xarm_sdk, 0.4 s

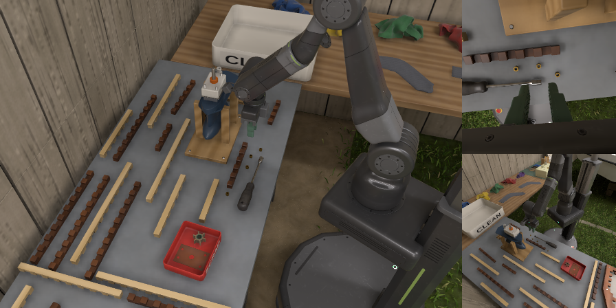R 475 59 132, 0 0 -100, 37 -93 0, 24. Base. Camera -104 866 1115, 43 -52 -74, -77 -64 0
arm.set_servo_cartesian([474.9, 58.6, 132.3, 180.0, -0.1, 21.9])
arm.set_gripper_position(186)
base.move(0.0, 0.0, 0.0)

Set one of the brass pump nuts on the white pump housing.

arm.set_servo_cartesian([473.4, 58.1, 53.3, 180.0, 0.2, 23.7])
